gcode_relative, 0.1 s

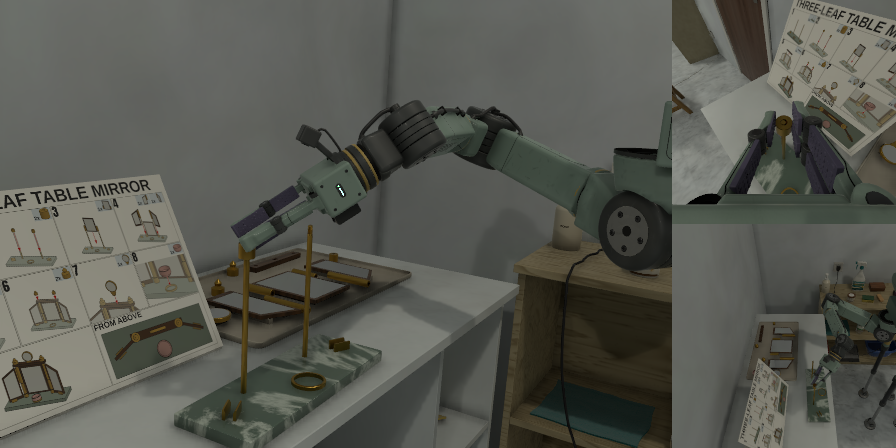R 647 358 233, 57 62 -54, 73 -68 0, 20. Base. Camera 121 1010 428, 51 -83 -21, -84 -53 5

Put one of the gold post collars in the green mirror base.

G91 G1 X0.0 Y0.0 Z-5.1 A0.0 B0.0 C0.0 S9.6
